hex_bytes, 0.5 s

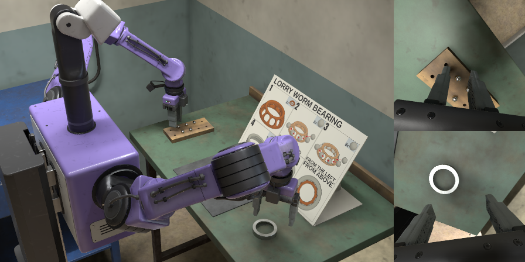R 199 947 1005, 0 100 0, 91 0 -41, 87. L -87 1007 1564, 0 100 0, 41 0 91, 32. Base. Camera 1911, 0 56 83, 100 1 0

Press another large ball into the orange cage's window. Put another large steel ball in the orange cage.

80080080080080080014280180289E800800800C43800800800
